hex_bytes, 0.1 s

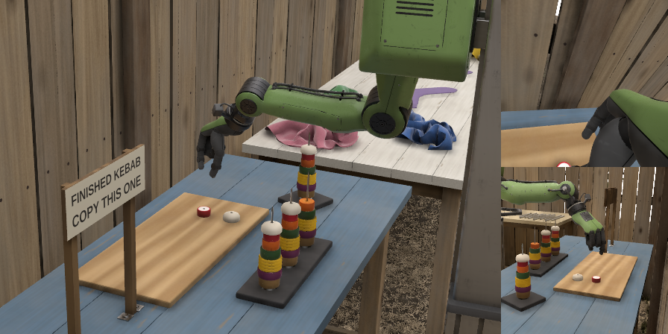R -76 667 1782, -18 98 -10, -50 0 86, 24, tips 15 20 124, 15 74 126, 6 43 74, -10 40 66. Base. Camera 802, 1 35 94, 100 -3 0

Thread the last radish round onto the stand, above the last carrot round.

7DD8148D18137FE7DEBE2800800800800800800800800800800800800800800800
